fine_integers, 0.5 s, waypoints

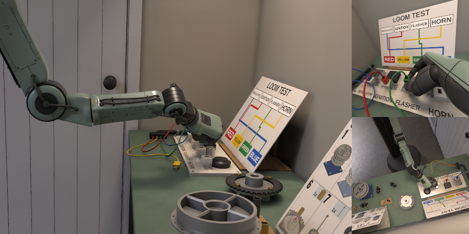R 749 -56 79, 31 64 -70, 90 -44 0, 5, tips 21 39 148, 22 73 150, 9 54 76, -14 52 68. Base. Camera -59 -1164 431, 52 83 -20, 85 -52 5
74853,-5569,7940,-21789,-13655,-9140,522,2061,3899,14808,2182,7272,15003,851,5391,7606,-1354,5220,6768,0,0,0

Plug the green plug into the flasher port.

74738,-5595,7327,-21647,-13850,-9450,0,2307,6139,14097,2456,5075,14108,845,5315,7660,-1351,5143,6795,-6,0,3
